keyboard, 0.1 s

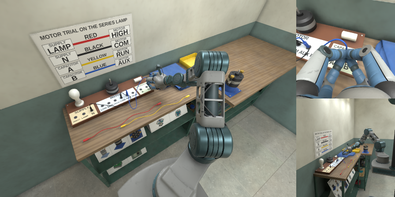R 6 642 736, -66 51 55, 73 61 32, 2, tips 0 -8 156, 9 0 155, 0 14 157, -13 0 157. Base. Camera 748, 0 74 67, 100 0 0

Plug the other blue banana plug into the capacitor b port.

> a2 f2 w4 i2 e3 j2 x2
